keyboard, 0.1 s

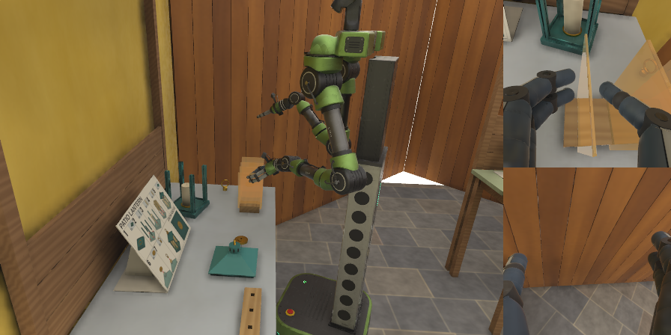R 114 477 2086, -38 37 85, 80 -33 50, 126, tips 0 -75 146, 12 74 147, -12 74 147. L 14 688 1589, -83 52 17, 16 -7 98, 25, tips 0 22 145, 12 -21 146, -12 -21 147. Base. Camera 875, 1 37 93, 100 -2 0

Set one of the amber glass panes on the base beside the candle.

L> d1 f1
